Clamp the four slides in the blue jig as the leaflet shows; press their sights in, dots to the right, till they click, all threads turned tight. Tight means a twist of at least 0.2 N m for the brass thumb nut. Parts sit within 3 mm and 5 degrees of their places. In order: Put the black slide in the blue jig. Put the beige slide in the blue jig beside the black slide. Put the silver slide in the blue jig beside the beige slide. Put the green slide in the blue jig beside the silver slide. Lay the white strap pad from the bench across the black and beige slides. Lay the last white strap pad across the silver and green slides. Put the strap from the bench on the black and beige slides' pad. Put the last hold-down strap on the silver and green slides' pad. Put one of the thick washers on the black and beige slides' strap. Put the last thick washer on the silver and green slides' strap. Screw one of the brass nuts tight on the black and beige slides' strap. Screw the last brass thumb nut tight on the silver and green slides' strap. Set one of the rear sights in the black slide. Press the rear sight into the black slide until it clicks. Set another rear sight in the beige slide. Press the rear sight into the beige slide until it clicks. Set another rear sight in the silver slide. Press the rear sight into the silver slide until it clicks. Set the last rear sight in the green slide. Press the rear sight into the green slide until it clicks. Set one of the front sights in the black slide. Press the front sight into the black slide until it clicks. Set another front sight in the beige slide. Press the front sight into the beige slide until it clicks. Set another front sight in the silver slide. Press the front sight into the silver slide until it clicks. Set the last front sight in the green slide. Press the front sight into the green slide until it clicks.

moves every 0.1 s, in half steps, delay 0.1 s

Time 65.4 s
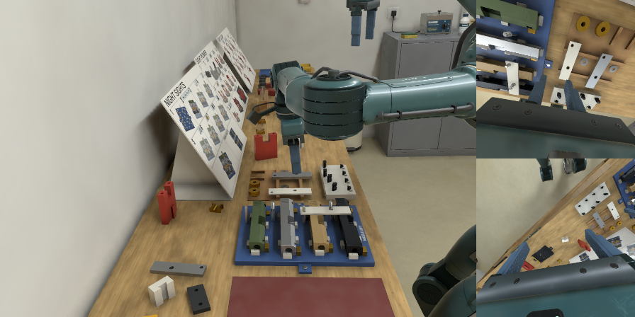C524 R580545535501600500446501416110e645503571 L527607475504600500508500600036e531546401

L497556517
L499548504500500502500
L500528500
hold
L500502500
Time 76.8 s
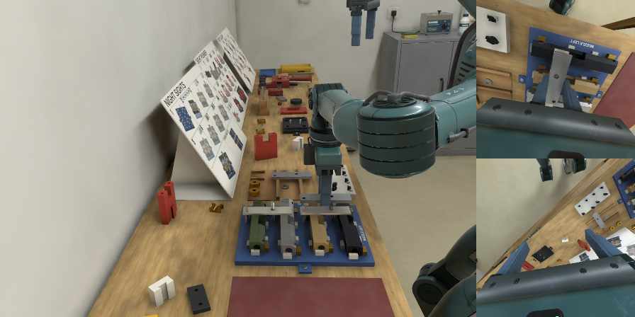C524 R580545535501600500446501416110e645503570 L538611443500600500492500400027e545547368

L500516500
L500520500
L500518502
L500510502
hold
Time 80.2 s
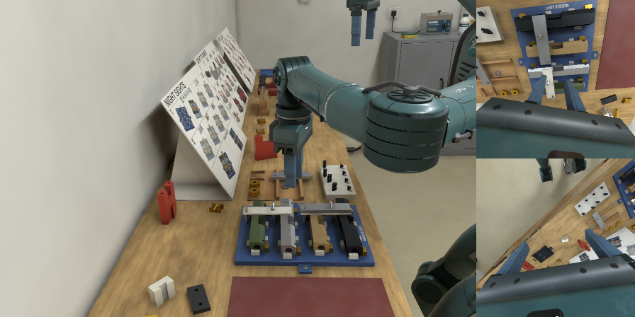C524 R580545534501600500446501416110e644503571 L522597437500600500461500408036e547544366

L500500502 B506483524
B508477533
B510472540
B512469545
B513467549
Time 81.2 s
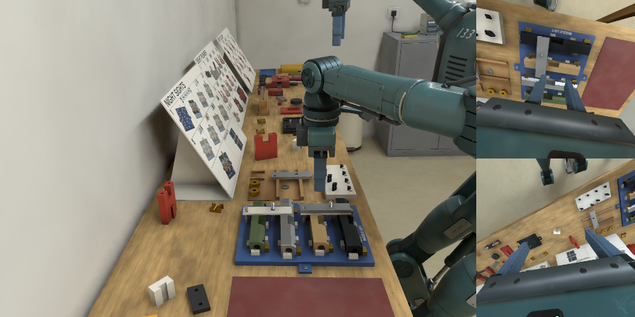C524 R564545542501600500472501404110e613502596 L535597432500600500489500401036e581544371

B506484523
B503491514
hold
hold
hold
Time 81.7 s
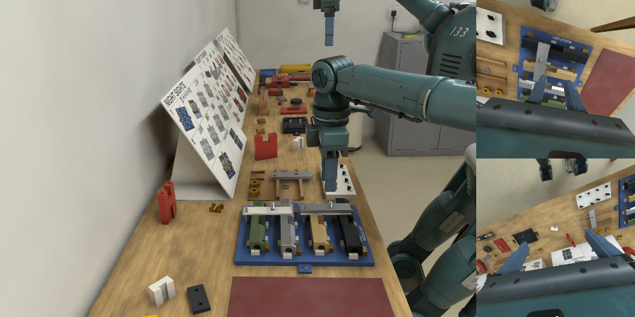C524 R560545543501600500478501402110e608503598 L538597431500600500495500400036e586544373

hold
hold
hold
R506500523500502500500 L498500525
R513500553500504500500 L495500554
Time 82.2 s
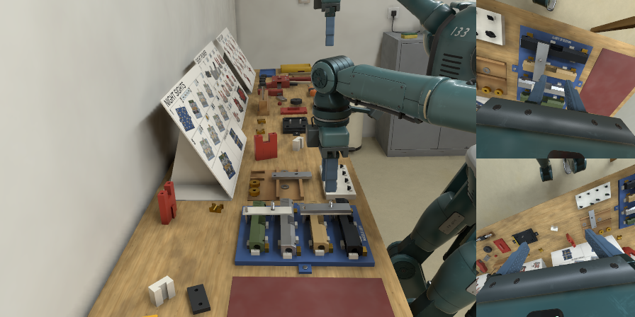C524 R560545543501600501478501402110e609503600 L538597431500600500495500400036e584544373

R521500590500508500500 L491500589
R530500615500510500500e568528563 L487500616
R534500628500510500500e578536566 L486500630
R535502632500510500500e577542558 L485498635
R533514624502510500500e572546551 L485498637500502500500
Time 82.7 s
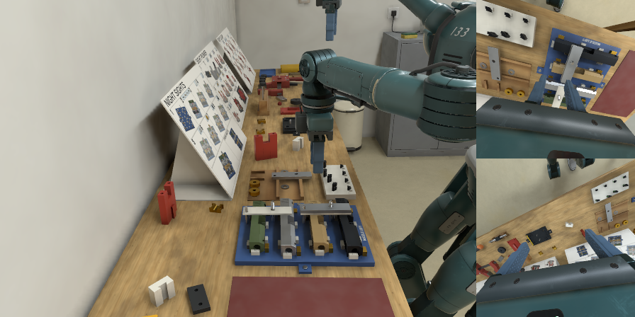C524 R567545570500600500471500404110e626512616 L535597460500600500495500400036e564543394

R529528611502510500500e562548540 L485500637
R522544581e546546531 L485508628
R513556553500504498500e532538521 L485518616
R507566527 L489534587
R504570513502502500500 L491550556
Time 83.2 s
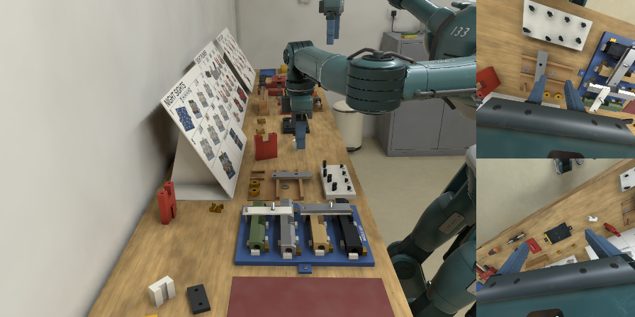C524 R573558593501600500465500406110e638523624 L531601496501600500494500400036e551544423

R503572504 L495564527
R500572500 L497570509
R500574500 L500564500
R500574500 L500550498
R500572500 L500528500
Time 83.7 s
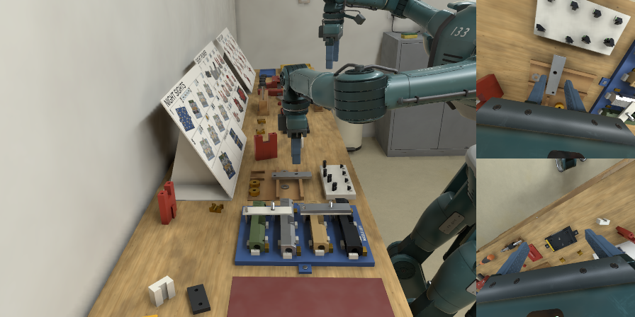C524 R573576594501600501465501406110e640531626 L531616499501600500494500400036e550552427

R500572500
R500572500e500514502
R500570500e500512502
R500562498e503512504
R502550500e500510502
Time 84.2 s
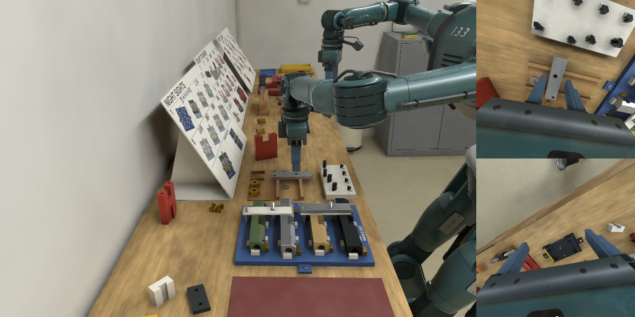C524 R574595594501600501465501406110e640535627 L531618499500600500494500400036e550553427

R500528500
hold
hold
hold
L498518500
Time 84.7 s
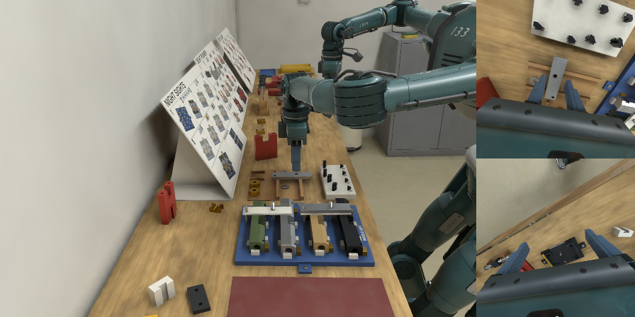C524 R574600593501600501465501406110e640536627 L531618499500600500494500400036e550553427

L498534498
R500500500 L500536500500502500500
L500526500
L500516500
hold
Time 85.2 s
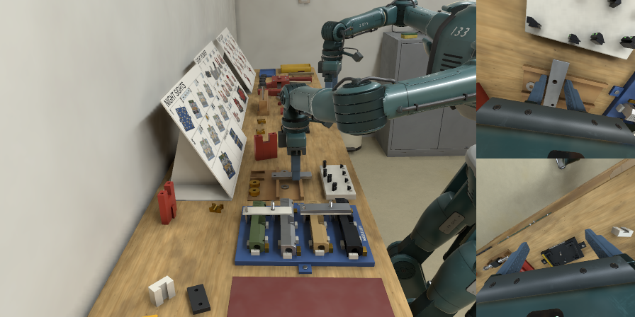C524 R574600593501600501465501406110e640536627 L531626499500600500493500400036e551556427

hold
L500500500500500500464
hold
hold
hold
hold
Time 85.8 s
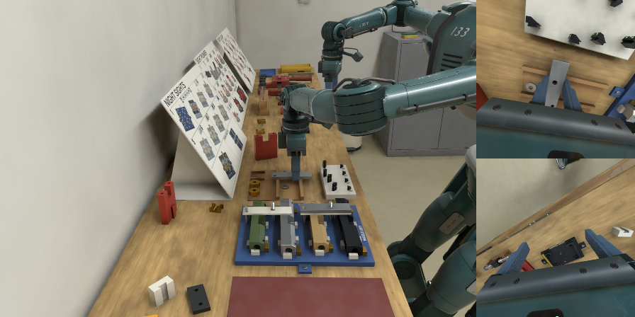C524 R574600593501600501465501406110e640536627 L531626499500600500493500400027e551556427

hold
L498480500
L497458496
L493436481
L485430460
L474448429e510466441
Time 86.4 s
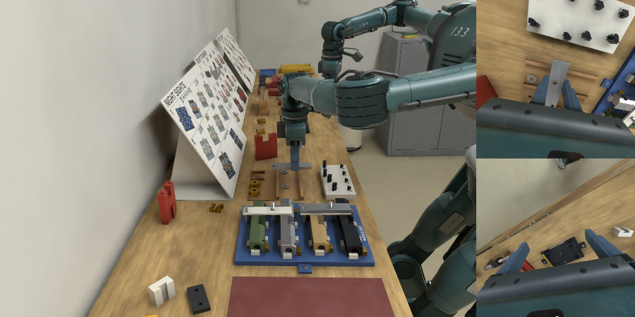C524 R574600594501600501465501406110e640536627 L529614495500600500493500400027e551550423

L465474401
L460490387
L458496385500502498500
L456500386
L458502387
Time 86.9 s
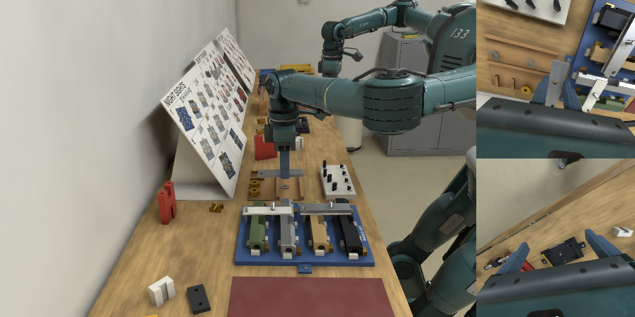C524 R574600593501600501465501406110e640536627 L518610466501600500492500400027e558548402

L462502399
L467502412
L477506437
L485510462e510496486
L493506483
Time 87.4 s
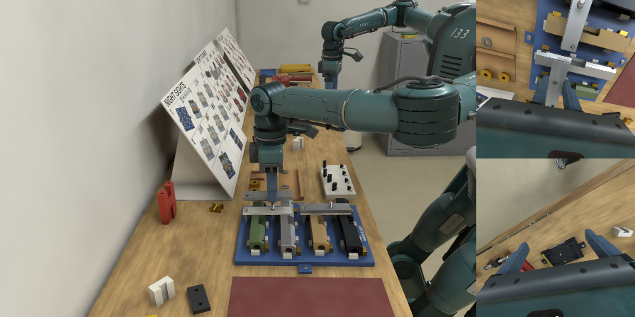C524 R574600593501600501465501406110e640536627 L511612445501600500492500400027e564548393

hold
L500500500
L500500500500502502500
hold
L500500500500500500500
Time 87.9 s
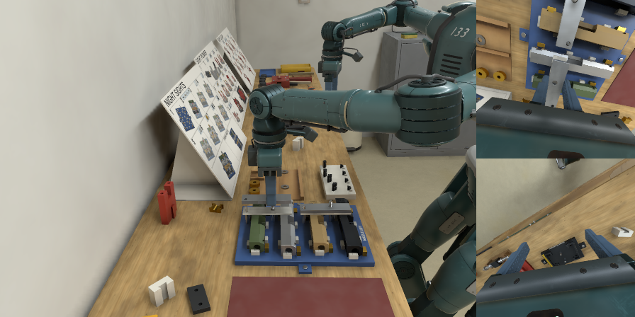C524 R574600593501600501465501406110e640536627 L511612444500600500492500400027e565548392

hold
L500502502
L502508502
L502516502
L500520500
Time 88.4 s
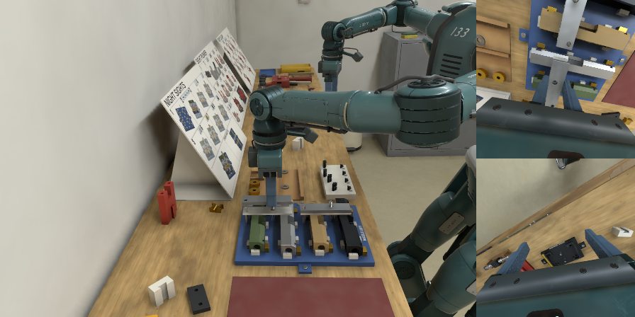C524 R574600593501600501465501406110e640536627 L511614445501600500492500400027e564548392

L500518500
L500510500
hold
hold
L500506500
L500512500
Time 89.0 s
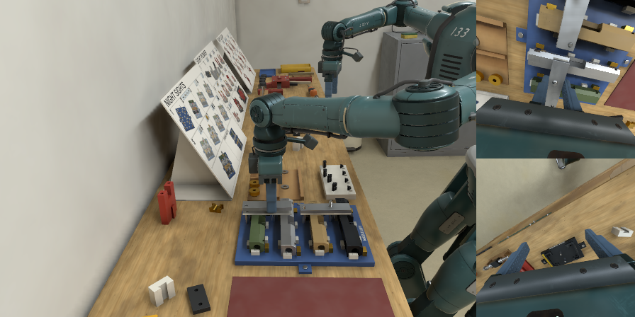C524 R574600593501600501465501406110e640536627 L511616445500600500492500400027e564550393

hold
L500502500500500500510
L500500500500500500509
hold
hold
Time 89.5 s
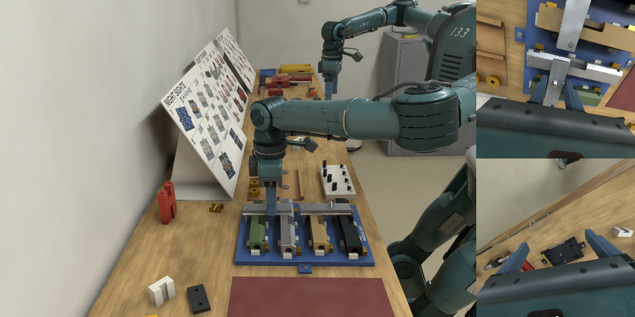C524 R574600593501600501465501406110e640536627 L511618445500600500492500400036e564550393

hold
hold
L500478500
L501454504
L507444531
L517450566500500500495
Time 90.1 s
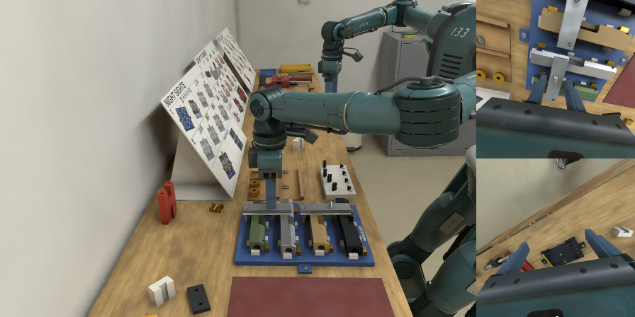C524 R574600593501600501465501406110e640536627 L512610447500600500492500400036e564547393

L527470597
L532490616
L533502622e459498578
L532506618e463496581
L527516599
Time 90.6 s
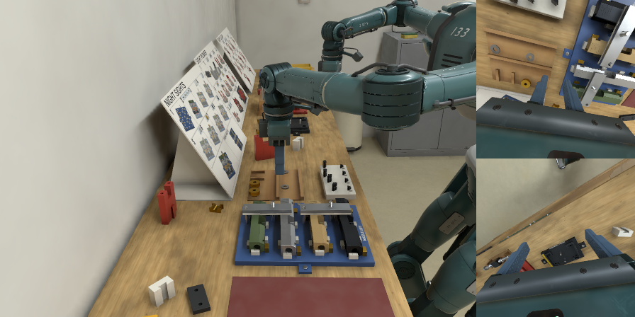C524 R574600593501600501465501406110e640536627 L519607477500600500492500400031e554546411

L521530576
L512546547
L506556525
L504556510
L500546502500500500500
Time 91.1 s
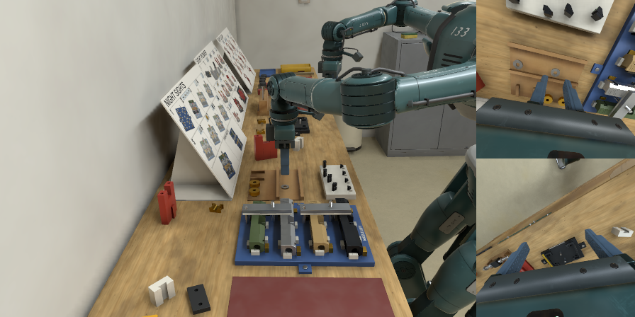C524 R574600593501600501465501406110e640536627 L523619489501600500492500400031e552552420

L500526498
hold
L500500500
hold
L498502500
L498512500
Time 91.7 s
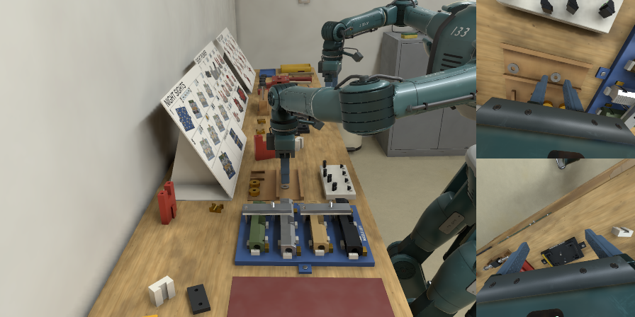C524 R574600593501600501465501406110e640536627 L522622489501600500492500400031e552553421

L500524500
L500528500
L500524500
L500514500
hold
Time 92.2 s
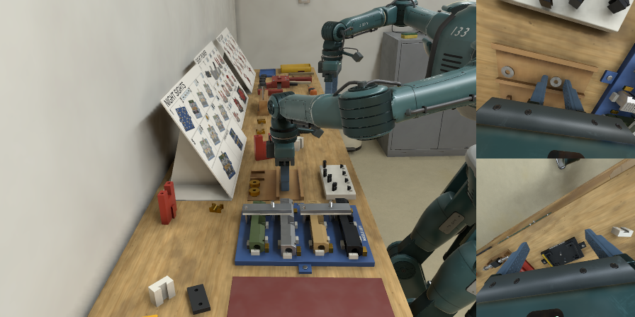C524 R574600593501600501465501406110e640536627 L522628489501600500492500400031e552556421

hold
L500500500500500500469
hold
hold
hold
hold
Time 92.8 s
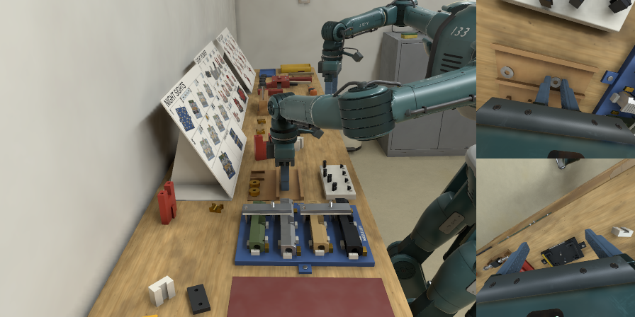C524 R574600593501600501465501406110e640536627 L522628489501600500492500400020e552556421

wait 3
L500478500
L501452496
L509426480
L519420458
L533440421
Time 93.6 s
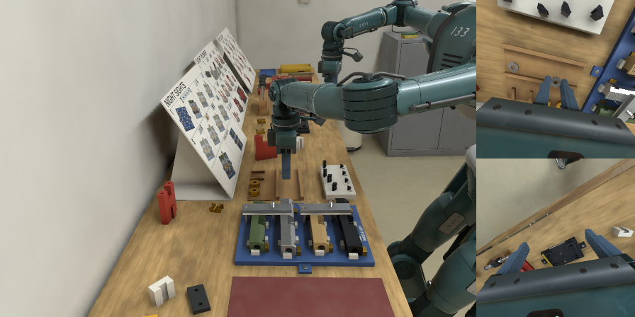C524 R574600594501600501465501406110e640536627 L524614484500600500492500400020e553550415

L547470393
L552488377
L552498377
L549502386
L544504399
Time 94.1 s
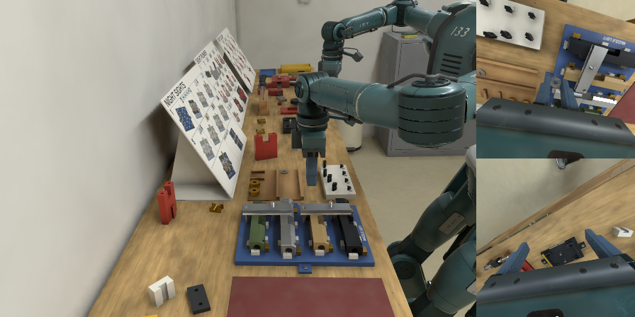C524 R574600593501600501465501406110e640536627 L537610454500600500492500400020e569547386

L532508426
L520512452
L510508478
L503502493
hold
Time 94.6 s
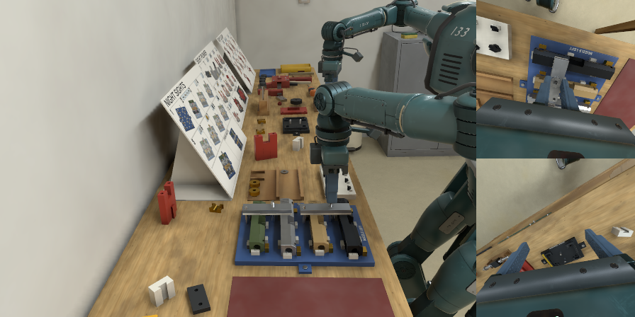C524 R574600593501600501465501406110e640536627 L542611443501600500492500400020e579548378

hold
L500506498
L500510498
L500512498
L500512500
hold
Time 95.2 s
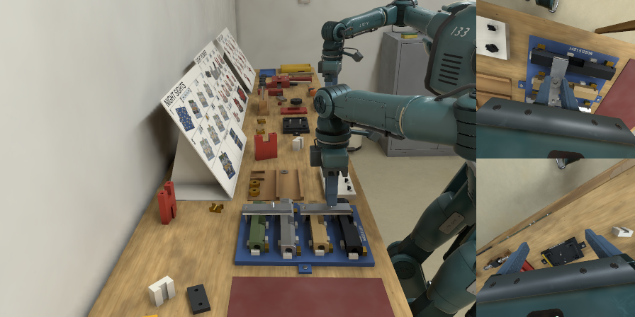C524 R574600593501600501465501406110e640536627 L542613442501600500492500400020e579549378

hold
hold
L500506500e498492500
L500512500e498498502
L500510500e498504502
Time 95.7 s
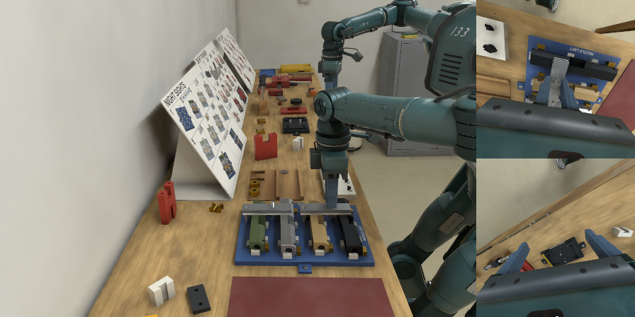C524 R574600593501600501465501406110e640536627 L542615442501600499492499400020e579548378

L500504500500500500510
L500500500500500500509
hold
hold
hold
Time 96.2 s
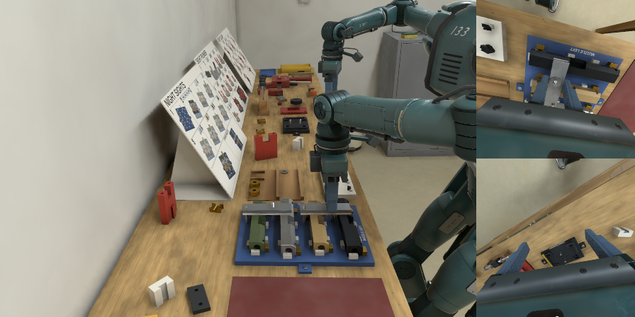C524 R574600593501600501465501406110e640536627 L542616442501600499492499400029e578548378

hold
L500476500
L497454509
L488458549
L475476592500500500503
L468492621e413494594
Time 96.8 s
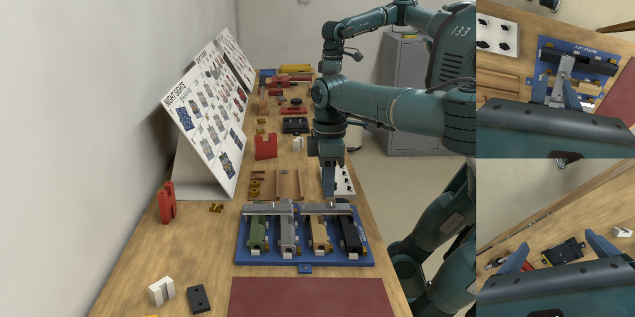C524 R574600593501600501465501406110e640536627 L538608456501600500492500400032e571547385

L467498629e415492610
L468498631
L466500632
L464502634
L466502632
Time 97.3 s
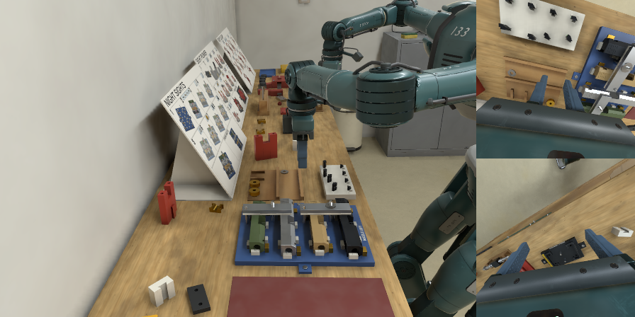C524 R574600593501600501465501406110e640536627 L530608488501600500492500400032e552547416

L469510617
L474520598
L481538566
L488554539
L493558515
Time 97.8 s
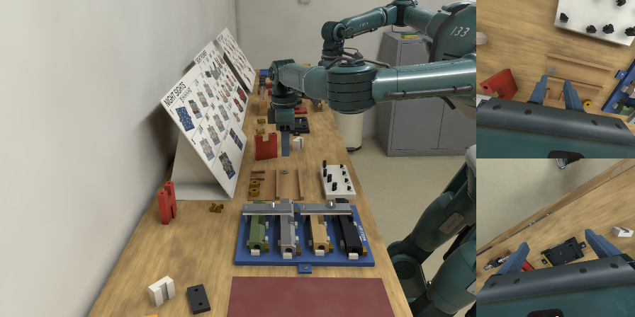C524 R574600594501600501465501406110e640536627 L525615511501600500492500400032e549551440

L497550505
L500528500
L500510498
hold
hold
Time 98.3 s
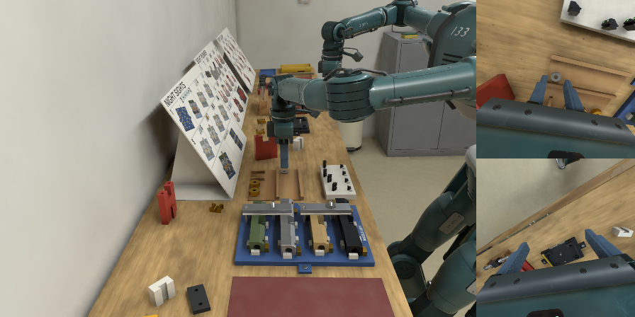C524 R574600593501600501465501406110e640536627 L524622511501600500492500400032e550555441

L500514500
L502526500
L502530500
L500524500
hold
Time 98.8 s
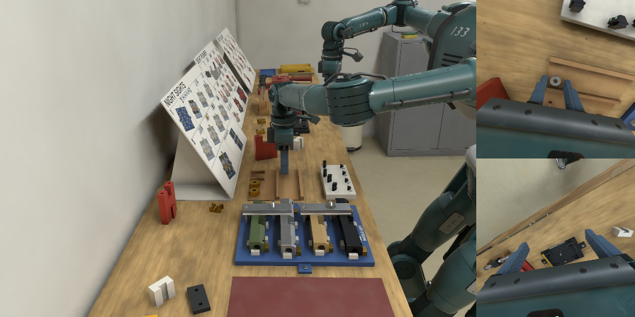C524 R574600593501600501465501406110e640536627 L525628511501600500492500400032e550557442

L500504500
L500502500500500500468
hold
hold
hold
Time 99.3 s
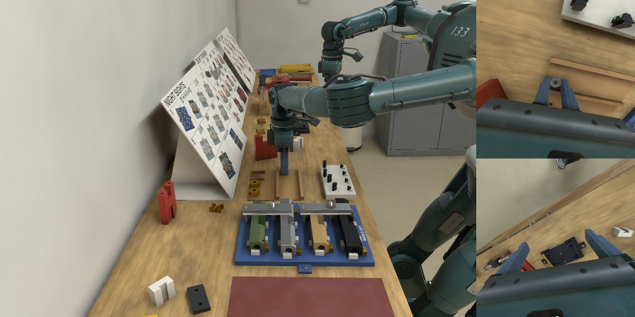C524 R574600593501600501465501406110e640536627 L525628511501600500492500400021e550558442

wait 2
L500476498
L499450494
L494424477
L490420451
L483440414
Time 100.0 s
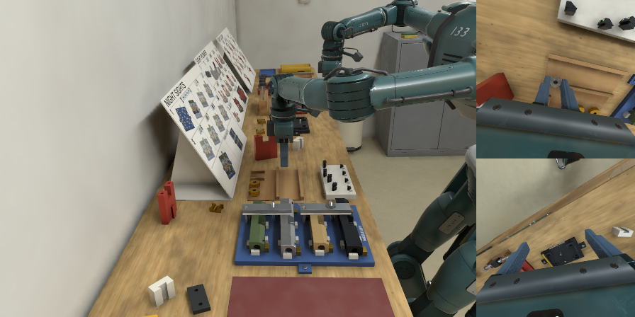C524 R574600594501600501465501406110e640536627 L524616507501600500492500400021e549551435

L478470382
L475490366
Re500500500 L473498367e529490396
L473502367e536488401
L473502367
